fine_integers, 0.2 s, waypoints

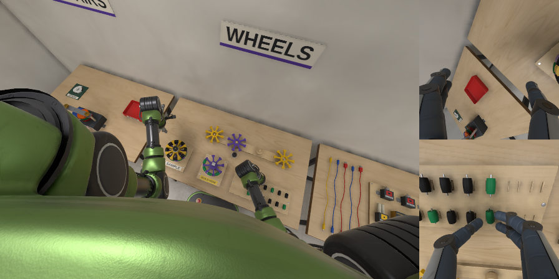R 311 -181 51, 0 -7 -100, -1 100 -7, 20, tips 0 -19 146, 12 18 147, -12 18 147. L 488 404 217, 51 23 -83, -75 -34 -56, 126, tips 0 75 145, 12 -74 147, -12 -74 147. Base. Camera 89 17 1033, 39 11 -91, 27 -96 0
31092,-18084,5067,152,-31368,1082,2038,0,-1943,14571,1151,1781,14666,-1151,1828,14700,48834,40412,21672,-21902,14147,-4340,12610,0,7517,14543,1151,-7408,14653,-1151,-7408,14653,0,0,0

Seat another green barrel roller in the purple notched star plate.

31171,-18057,4029,289,-31359,1089,2479,0,-2143,14571,1152,2081,14666,-1152,2028,14700,48827,40396,21675,-21902,14146,-4343,12610,0,7520,14542,1152,-7410,14652,-1151,-7410,14652,-26,6,0
